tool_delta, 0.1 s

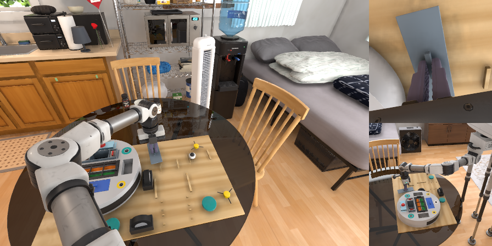R -144 595 560, 1 100 -3, 95 0 30, 7. Base. Camera 656, 0 61 79, 100 0 0

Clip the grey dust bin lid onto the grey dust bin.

R500483467500500488493 B500500500
